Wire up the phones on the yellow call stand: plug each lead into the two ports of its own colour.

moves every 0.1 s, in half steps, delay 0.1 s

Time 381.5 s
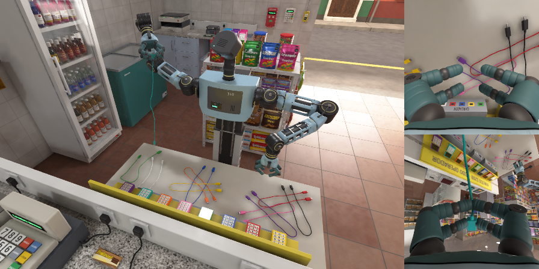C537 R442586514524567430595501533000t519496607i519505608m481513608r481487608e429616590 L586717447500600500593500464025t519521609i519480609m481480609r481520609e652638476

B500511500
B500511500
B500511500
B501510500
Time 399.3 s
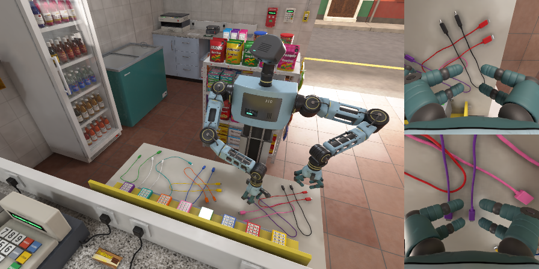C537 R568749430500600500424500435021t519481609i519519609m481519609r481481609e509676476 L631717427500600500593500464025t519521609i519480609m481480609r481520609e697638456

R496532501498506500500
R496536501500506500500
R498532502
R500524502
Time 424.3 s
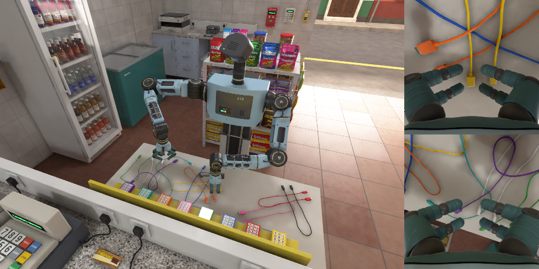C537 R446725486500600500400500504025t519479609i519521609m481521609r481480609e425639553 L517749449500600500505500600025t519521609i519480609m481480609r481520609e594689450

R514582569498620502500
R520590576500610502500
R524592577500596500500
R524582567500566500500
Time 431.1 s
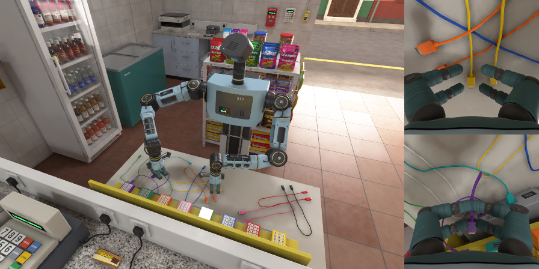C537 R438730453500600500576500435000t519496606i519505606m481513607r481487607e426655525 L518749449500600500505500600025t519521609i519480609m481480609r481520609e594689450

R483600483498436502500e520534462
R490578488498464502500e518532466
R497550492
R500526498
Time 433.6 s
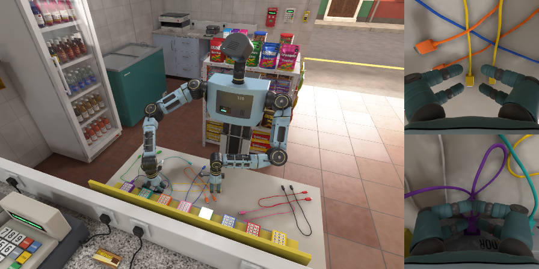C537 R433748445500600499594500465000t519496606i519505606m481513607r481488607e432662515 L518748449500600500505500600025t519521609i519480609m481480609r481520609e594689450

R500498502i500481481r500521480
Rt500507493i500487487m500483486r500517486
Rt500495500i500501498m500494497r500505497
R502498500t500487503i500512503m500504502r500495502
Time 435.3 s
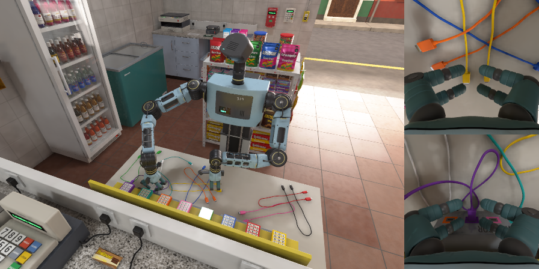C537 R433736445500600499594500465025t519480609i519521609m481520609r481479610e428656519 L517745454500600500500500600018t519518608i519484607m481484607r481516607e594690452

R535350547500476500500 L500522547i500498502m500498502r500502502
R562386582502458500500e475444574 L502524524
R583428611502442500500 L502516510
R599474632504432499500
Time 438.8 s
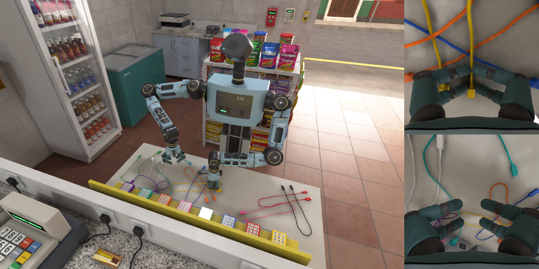C537 R458729484500600499597500525025t519479609i519521609m481521609r481479609e424645546 L516755460500600500498500600000t519508609i519492609m481486608r481514608e592693457

Lt500495495i500509493m500510494r500490494
Lt500489490i500518484m500519485r500481485
Lt500485485i500523475m500523477r500477477
L504506501i500522477m500521479r500478479
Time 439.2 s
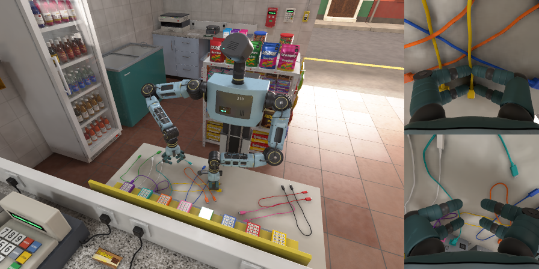C537 R458729484500600499597500525025t519479609i519521609m481521609r481479609e424645546 L516756460500600500498500600000t519506606i519495606m481489606r481511606e592693457

Lt500487488i500519480m500521480
Lr500479480
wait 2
L506478501
L508448501e507490482
L520408498500504500500
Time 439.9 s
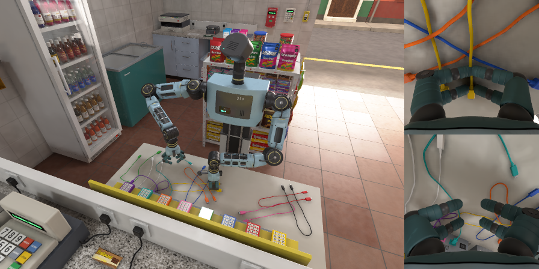C537 R458729484500600499597500525025t519479609i519521609m481521609r481479609e424645546 L516755460500600500498500600000t519505606i519496606m481489606r481511606e593692456

L532382498499510496500
L546366498501516494500
L556360496501520492500e519460450
L562360495500522490500e516438430
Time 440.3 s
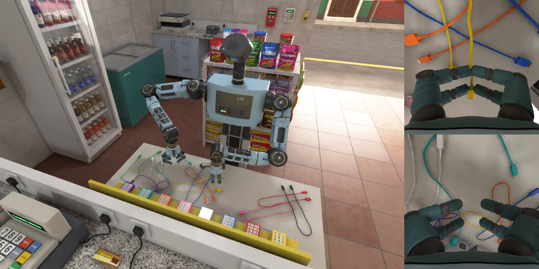C537 R458729484500600499597500525025t519479609i519521609m481521609r481479609e424645546 L521736460501600500503500600000t519505606i519496606m481489606r481511606e597689450

L564360494500524488500e511414415
L564360494499526484500e504396410
L562358495499526484500e498382413
L554356494497528484500e488370423
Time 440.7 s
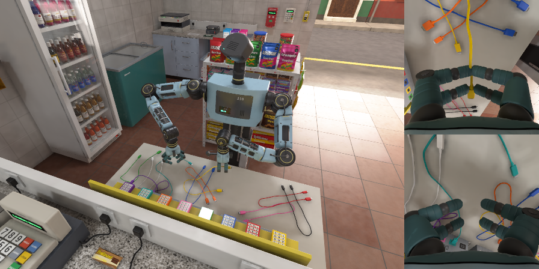C537 R458729484500600499597500525025t519479609i519521609m481521609r481479609e424645546 L530716459506600499515500599000t519505606i519496606m481489606r481511606e599678440

L546354494497530484500e486358431
L533352494497532482500e474346446
L523350494496532480500e470336459
L509348494494532479500e461328475
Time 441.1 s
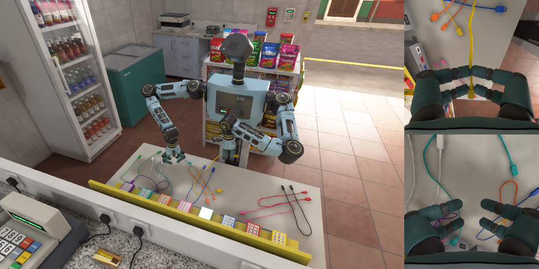C537 R458729484500600499597500525025t519479609i519521609m481521609r481479609e424645546 L538690457514599494533501594000t519505606i519496606m481489606r481511606e596650426

L497348494492534479500e457322496
L484350493490536479500e456318516
L476352492490538479500e457326534
L470354493488538480500e461334552
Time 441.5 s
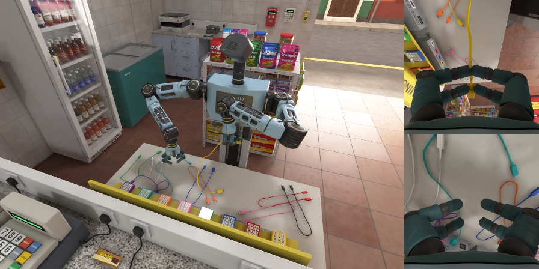C537 R458729484500600499597500525025t519479609i519521609m481521609r481479609e424645546 L537666455523596486551500586000t519505606i519496606m481489606r481511606e589621427

L466356492486538480500e464340570
L464356492484540480500e471344589
L462358491482542481500e478352604
L462358491481544483500e485366617
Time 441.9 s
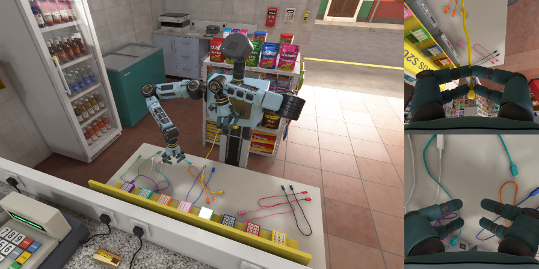C537 R458729484500600499597500525025t519479609i519521609m481521609r481479609e424645546 L531642453529592473569499573000t519505606i519496606m481489606r481511606e584596440

L462358491479544485500e488384624
L463356488477546486500e490404624
L463356488475548486500e489424620
L463356486474550489500e487444608
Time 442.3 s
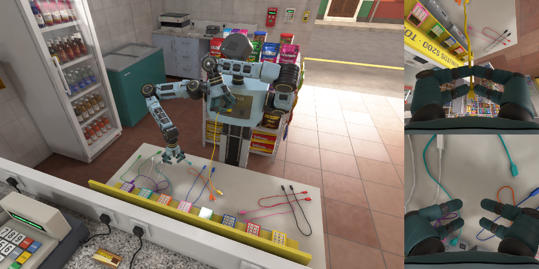C537 R458729484500600499597500525025t519479609i519521609m481521609r481479609e424645546 L524619451529585456584499554000t519505606i519496606m481489606r481511606e582579459

L463358486472552489500e486460592
L463358484470552491500e485474574
L463362486470552491500e484484558
L469380485473544495500e487490541
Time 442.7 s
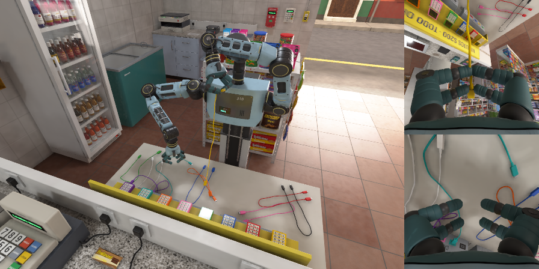C537 R458729484500600499597500525025t519479609i519521609m481521609r481479609e424645546 L517595448518576438596500528000t519505606i519496606m481489606r481511606e580573473

L475404488477536496500e491494528
L484438493484524499500e495498517
L493464495490516500500
hold
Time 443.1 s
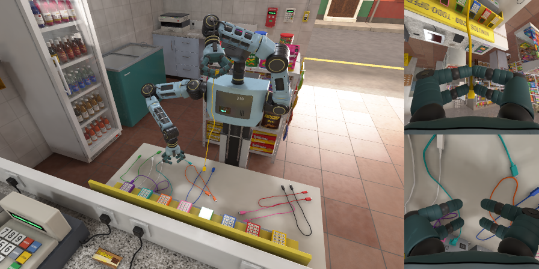C537 R458729484500600499597500525025t519479609i519521609m481521609r481479609e424645546 L512580446507568427600500509000t519506606i519496606m481489606r481511606e579572477

hold
hold
hold
hold
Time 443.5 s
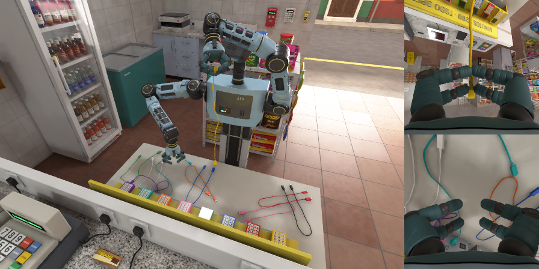C537 R458729484500600499597500525025t519479609i519521609m481521609r481479609e424645546 L512579446505567426600500507000t519506606i519496606m481489606r481511606e579572477

hold
hold
hold
hold
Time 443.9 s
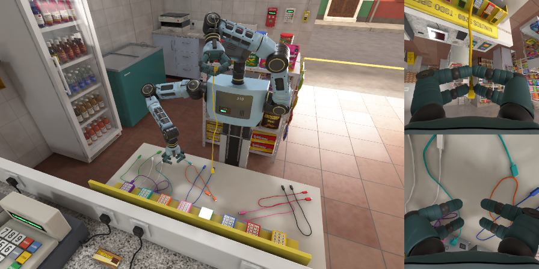C537 R458729484500600499597500525025t519479609i519521609m481521609r481479609e424645546 L512579446505567426600500507000t519506606i519496606m481489606r481511606e579572477

hold
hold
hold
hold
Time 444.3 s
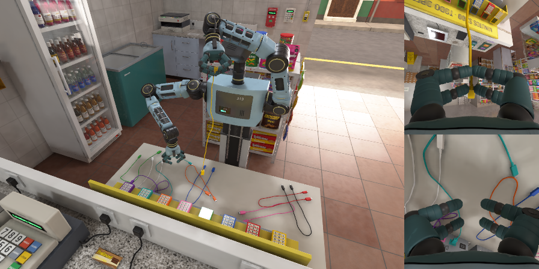C537 R458729484500600499597500525025t519479609i519521609m481521609r481479609e424645546 L512579446505567426600500507000t519506606i519496606m481489606r481511606e579572477

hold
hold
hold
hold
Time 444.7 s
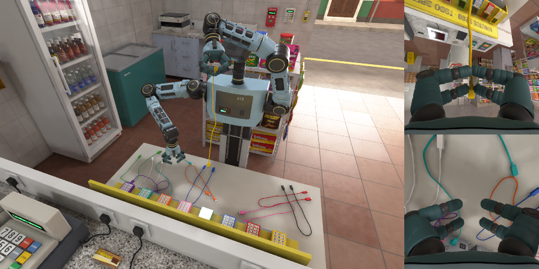C537 R458729484500600499597500525025t519479609i519521609m481521609r481479609e424645546 L512579446505567426600500507000t519506606i519496606m481489606r481511606e579572477

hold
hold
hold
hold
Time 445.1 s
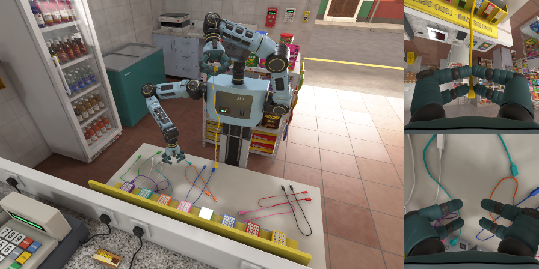C537 R458729484500600499597500525025t519479609i519521609m481521609r481479609e424645546 L512579446505567426600500507000t519506606i519496606m481489606r481511606e579572477

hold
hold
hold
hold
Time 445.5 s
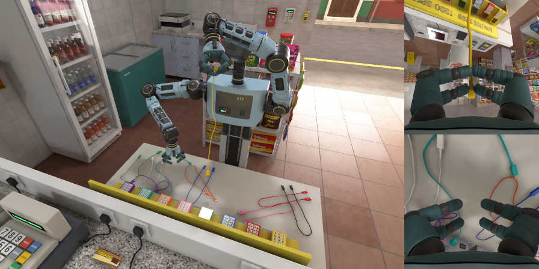C537 R458729484500600499597500525025t519479609i519521609m481521609r481479609e424645546 L512579446505567426600500507000t519506606i519496606m481489606r481511606e579572477

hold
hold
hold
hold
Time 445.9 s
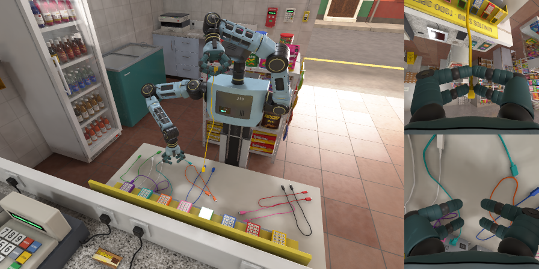C537 R458729484500600499597500525025t519479609i519521609m481521609r481479609e424645546 L512579446505567426600500507000t519506606i519496606m481489606r481511606e579572477

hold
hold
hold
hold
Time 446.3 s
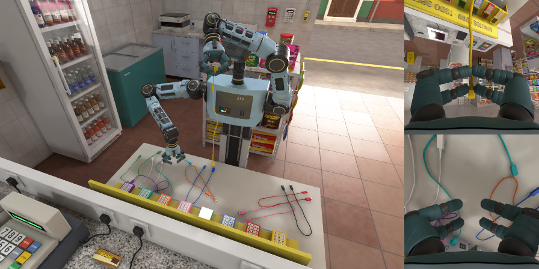C537 R458729484500600499597500525025t519479609i519521609m481521609r481479609e424645546 L512579446505567426600500507000t519506606i519496606m481489606r481511606e579572477

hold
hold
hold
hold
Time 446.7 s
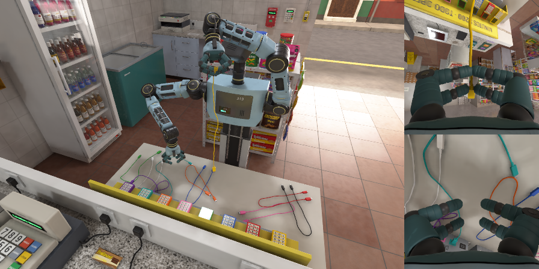C537 R458729484500600499597500525025t519479609i519521609m481521609r481479609e424645546 L512579446505567426600500507000t519506606i519496606m481489606r481511606e579572477

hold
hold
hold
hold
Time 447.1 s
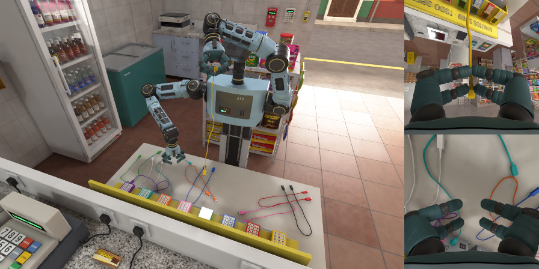C537 R458729484500600499597500525025t519479609i519521609m481521609r481479609e424645546 L512579446505567426600500507000t519506606i519496606m481489606r481511606e579572477

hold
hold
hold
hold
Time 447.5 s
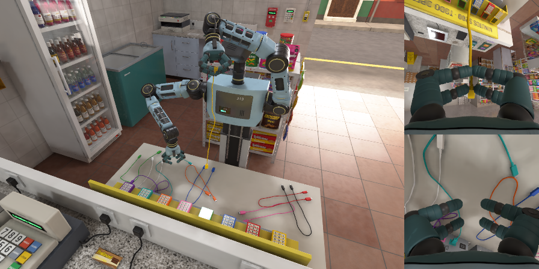C537 R458729484500600499597500525025t519479609i519521609m481521609r481479609e424645546 L512579446505567426600500507000t519506606i519496606m481489606r481511606e579572477

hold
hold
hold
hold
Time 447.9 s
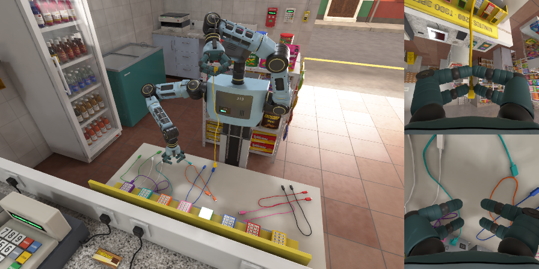C537 R458729484500600499597500525025t519479609i519521609m481521609r481479610e424645546 L512579446505567426600500507000t519506606i519496606m481489606r481511606e579572477

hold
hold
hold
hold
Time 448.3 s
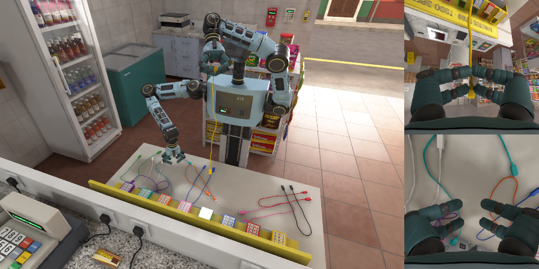C537 R458729484500600499597500525025t519479609i519521609m481521609r481479609e424645546 L512579446505567426600500507000t519506606i519496606m481489606r481511606e579572477

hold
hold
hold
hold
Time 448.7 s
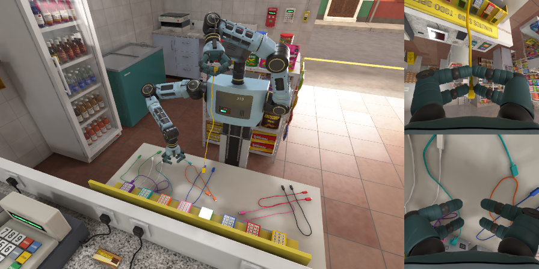C537 R458729484500600499597500525025t519479609i519521609m481521609r481479609e424645546 L512579446505567426600500507000t519506606i519496606m481489606r481511606e579572477

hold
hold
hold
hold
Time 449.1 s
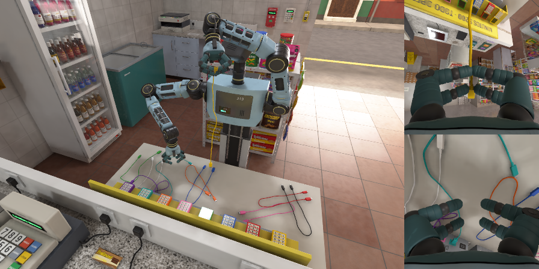C537 R458729484500600499597500525025t519479609i519521609m481521609r481479609e424645546 L512579446505567426600500507000t519506606i519496606m481489606r481511606e579572477

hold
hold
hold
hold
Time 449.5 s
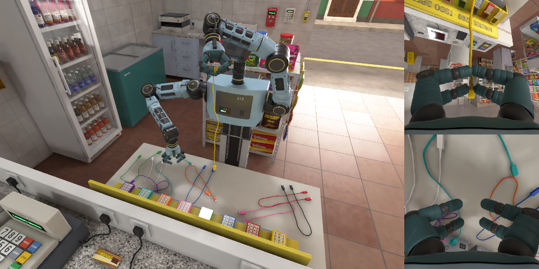C537 R458729484500600499597500525025t519479609i519521609m481521609r481479609e424645546 L512579446505567426600500507000t519506606i519496606m481489606r481511606e579572477

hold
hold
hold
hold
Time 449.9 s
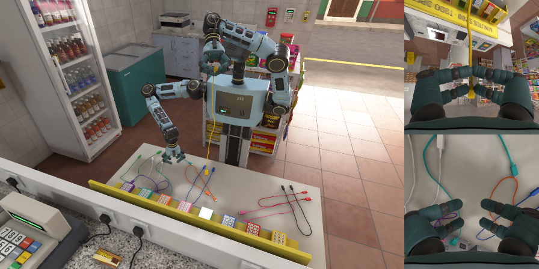C537 R458729484500600499597500525025t519479609i519521609m481521609r481479609e424645546 L512579446505567426600500507000t519506606i519496606m481489606r481511606e579572477

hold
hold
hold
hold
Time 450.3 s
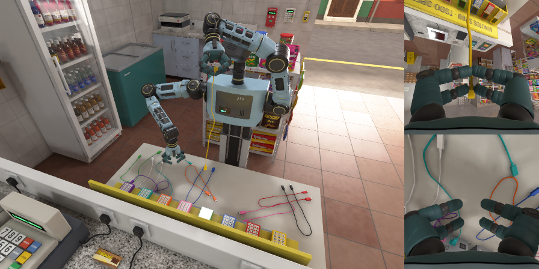C537 R458729484500600499597500525025t519479609i519521609m481521609r481479609e424645546 L512579446505567426600500507000t519506606i519496606m481489606r481511606e579572477

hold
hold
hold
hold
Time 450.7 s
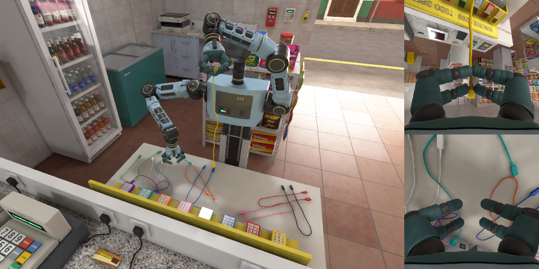C537 R458729484500600499597500525025t519479609i519521609m481521609r481479609e424645546 L512579446505567426600500507000t519506606i519496606m481489606r481511606e579572477

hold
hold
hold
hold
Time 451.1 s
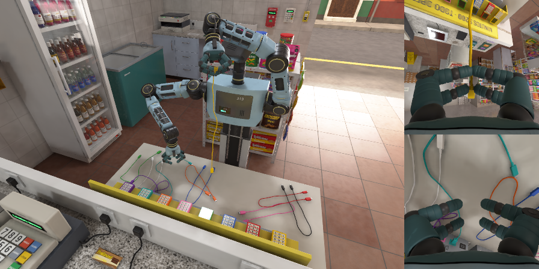C537 R458729484500600499597500525025t519479609i519521609m481521609r481479609e424645546 L512579446505567426600500507000t519506606i519496606m481489606r481511606e579572477

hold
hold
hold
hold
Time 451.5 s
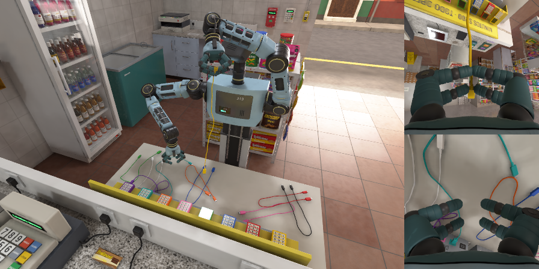C537 R458729484500600499597500525025t519479609i519521609m481521609r481479609e424645546 L512579446505567426600500507000t519506606i519496606m481489606r481511606e579572477

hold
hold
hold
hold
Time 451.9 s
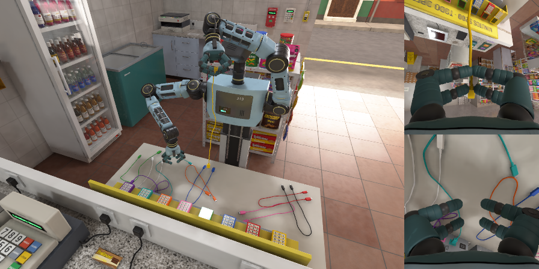C537 R458729484500600499597500525025t519479609i519521609m481521609r481479609e424645546 L512579446505567426600500507000t519506606i519496606m481489606r481511606e579572477

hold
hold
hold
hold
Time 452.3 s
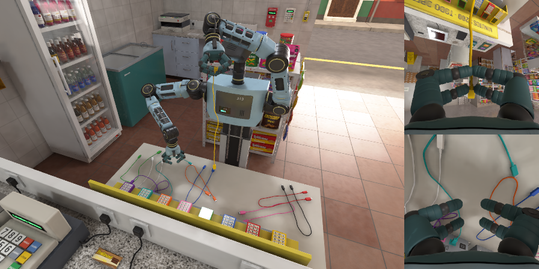C537 R458729484500600499597500525025t519479609i519521609m481521609r481479609e424645546 L512579446505567426600500507000t519506606i519496606m481489606r481511606e579572477

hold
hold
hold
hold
